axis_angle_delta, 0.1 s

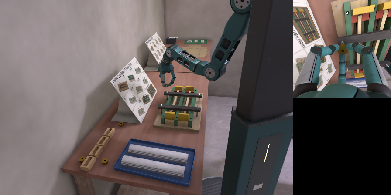R 459 226 132, 0 0 -100, -94 -35 0, 21, tips 0 -18 151, 18 10 152, -16 9 151. Base. Camera -705 604 701, 86 -18 -47, -24 -97 -8

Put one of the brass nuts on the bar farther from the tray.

position: 0.0 0.1 -0.6; rotation: -1.00 0.01 0.00 0.7; gripper: 0.7; thumb: 0.1 2.5 -1.5; index: -3.5 -2.0 -2.9; middle: 3.3 -1.6 -2.4
